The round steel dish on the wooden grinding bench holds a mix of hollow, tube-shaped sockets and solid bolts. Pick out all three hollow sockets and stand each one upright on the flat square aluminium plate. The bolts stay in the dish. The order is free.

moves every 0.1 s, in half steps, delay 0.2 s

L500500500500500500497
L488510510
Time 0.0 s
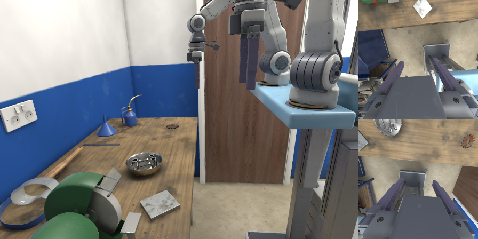C519 R521544483500600500510500599080e584445494 L540524367500600500510500599080e599440405

L468524528500500500493
L444542550
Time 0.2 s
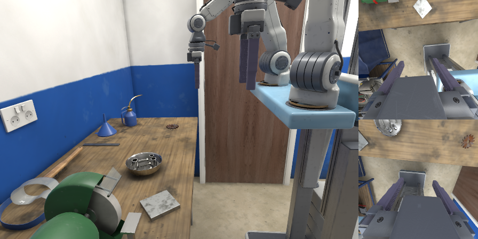C519 R521544483500600500510500599080e584445494 L540524367500600500510500599077e599440405

L426556566501500502496
L413566576
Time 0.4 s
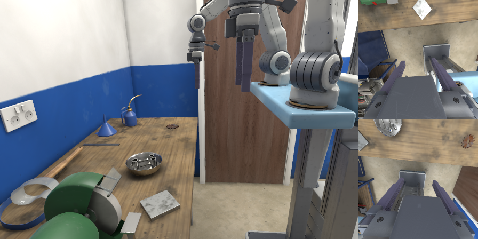C519 R521544483500600500510500599080e584445494 L537526370500600500510500599072e598440405

L407570580500500504495
L405570582
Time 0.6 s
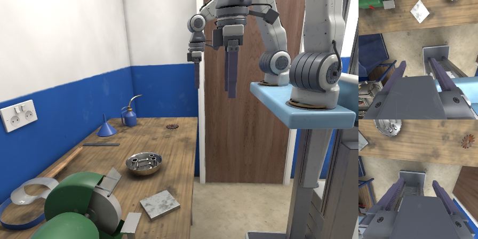C519 R521544483500600500510500599080e584445494 L530531375500600500510500599068e594441403

L406570583500500504495
L406570583
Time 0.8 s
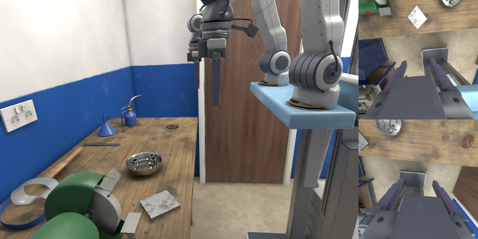C519 R521544483500600500510500599080e584445494 L522537382499600500510500599063e588441402

L403572583502500503496
L403572583502500503500
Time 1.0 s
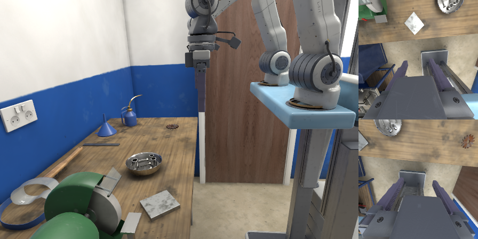C519 R521544483500600500510500599080e584445494 L514543388499600500510500599058e580443401

L405572582502500503495
L406570583500500504500
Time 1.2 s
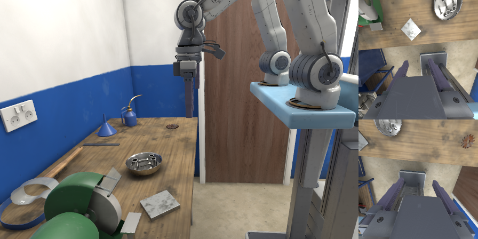C519 R521544483500600500510500599080e584445494 L506549395498600500510500599054e572446402

L406570583500500504495
L405570582
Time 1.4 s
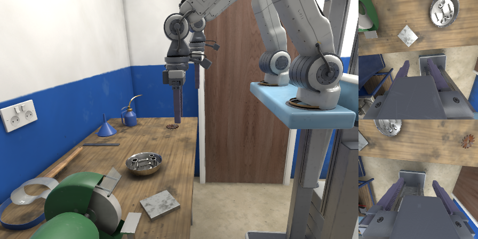C519 R521544483500600500510500599080e584445494 L498555402498600500510500599049e563449404

L405572582502500503496
L405572582
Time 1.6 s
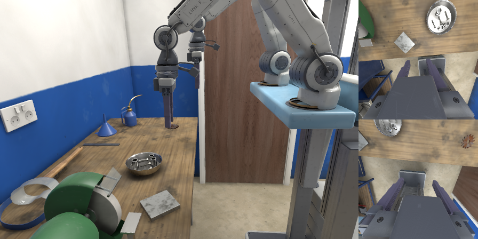C519 R521544483500600500510500599080e584445494 L490561409497600500510500599044e555454406

L407574580500500504496
L408574579
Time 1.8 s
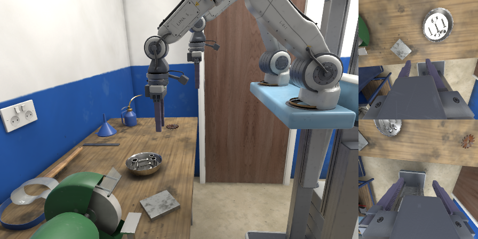C519 R521544483500600500510500599080e584445494 L482567415496600500510500599040e547460410

L408578579
L412582577502500503500
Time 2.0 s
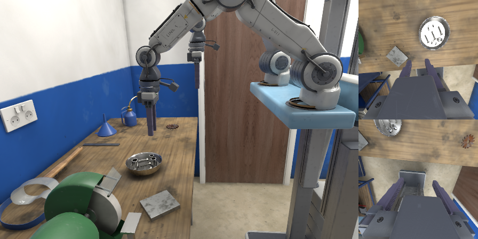C519 R521544483500600500510500599080e584445494 L474573422496600500510500599036e540467413

L416590572
L428592562500500504500
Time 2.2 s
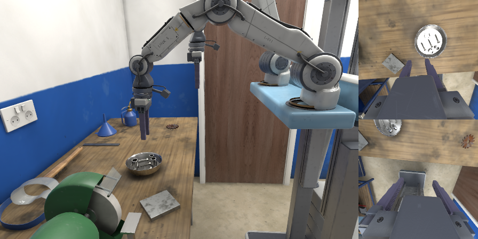C519 R521544483500600500510500599080e584445494 L466579429495600500510500599036e533476417

L442592551
L460580535
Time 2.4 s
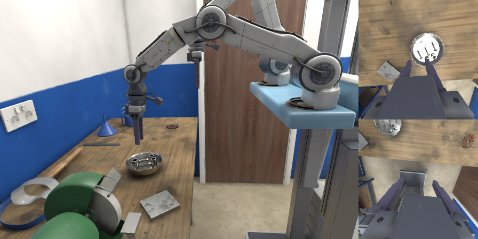C519 R521544483500600500510500599080e584445494 L459587434495600501510500599036e528486420

L477566519
L488546507
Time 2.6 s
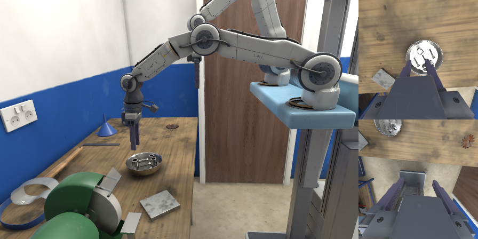C519 R521544483500600500510500599080e584445494 L455594439494600500510500599036e524497423

L494528502
hold
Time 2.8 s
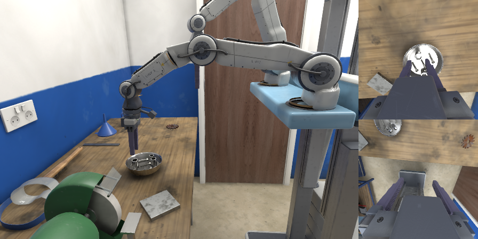C519 R521544483500600500510500599080e584445494 L453600440494600500510500599036e522505424

L500506500
hold
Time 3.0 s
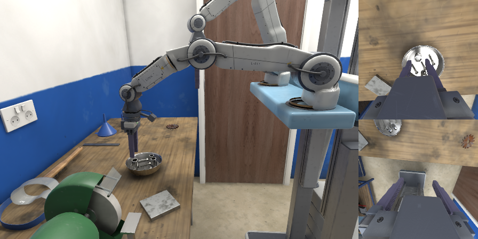C519 R521544483500600500510500599080e584445494 L452602440493600500510500599036e522507425

hold
hold
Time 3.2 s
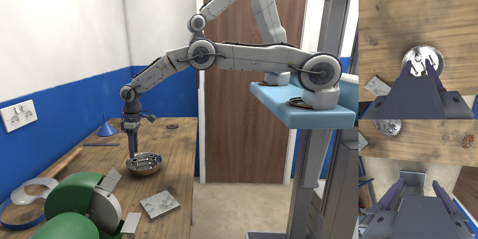C519 R521544483500600500510500599080e584445494 L452603440493600500510500599036e521508425

L500502500
L502520499
L502540499
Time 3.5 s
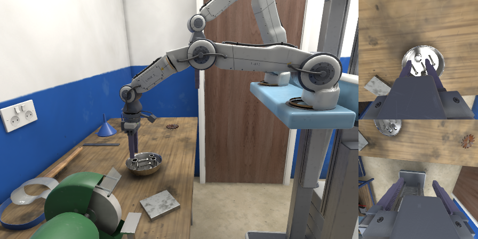C519 R521544483500600500510500599080e584445494 L452603440493600500510500599036e521508425

L502552499502500499500
L500550500
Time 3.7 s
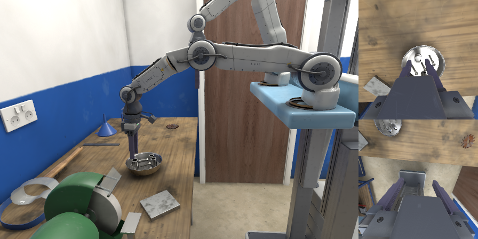C519 R521544483500600500510500599080e584445494 L453604440493600500510500599036e521508425

L500534500
L500518500
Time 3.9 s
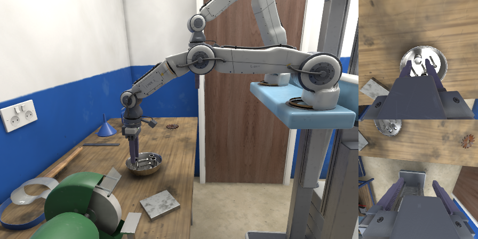C519 R521544483500600500510500599080e584445494 L453609440493600501510500599036e521511425

hold
L500502500500500500464
